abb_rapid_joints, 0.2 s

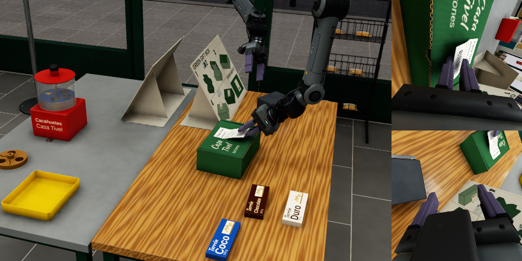R joints 9 25 -94 109 16 -42 -45, 153 129 189, 26 66 -71, 71 36 60, 80. L joints 22 69 -106 75 38 19 -23, 303 456 107, 62 -45 -64, 52 -37 77, 16. Torso joints 658. Base. Camera 866 1945 948, -22 -85 -47, -97 24 2
T_ROB_R: MoveAbsJ [9.4,25.1,-94.0,109.2,15.8,-41.6,-45.1], vmax, fine, tool0;
T_ROB_R: g_MoveTo 79.8;
T_ROB_L: MoveAbsJ [21.6,69.3,-106.2,75.0,38.4,19.2,-23.2], vmax, fine, tool0;
T_ROB_L: g_MoveTo 16.4;
Set_torso [658.0];
Set_base [0.0,0.0,0.0];

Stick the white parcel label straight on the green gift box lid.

Set_base [0.0,0.1,0.0];
